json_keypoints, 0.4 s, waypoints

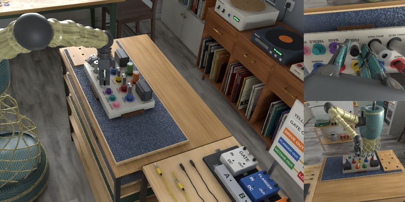R 632 -280 103, 0 0 -100, 30 95 0, 33. Base. Camera 305 -1494 1096, 33 67 -67, 92 -38 8
{"arm": {"points": [631.9, -280.4, 222.7, 624.4, -305.1, 102.6, 640.3, -254.7, 102.9]}, "base": [0.0, 0.0, 0.000]}

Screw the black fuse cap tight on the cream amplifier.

{"arm": {"points": [630.9, -280.2, 223.3, 628.4, -306.0, 103.2, 634.2, -253.5, 103.5]}}
